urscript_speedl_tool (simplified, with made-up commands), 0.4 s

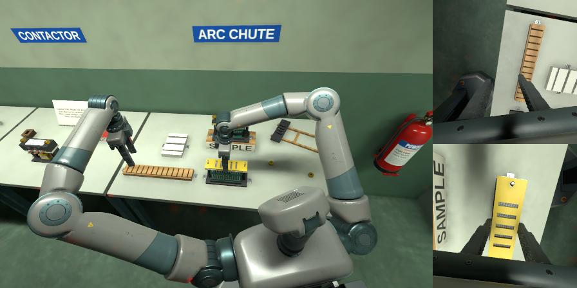R 3 797 612, 0 100 -1, -14 -1 -99, 58. L -382 646 548, 0 100 0, -17 0 98, 60. Base. Camera 923, -4 73 68, 100 6 0

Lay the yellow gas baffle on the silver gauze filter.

right: speedl(in_tool([0.000, 0.000, 0.000, -0.01, 0.00, 0.00]), a=5)
right: rq_move(120)
left: speedl(in_tool([0.000, 0.000, 0.000, 0.00, 0.00, 0.00]), a=5)
left: rq_move(136)
set_base([0.000, 0.000, 0.000])
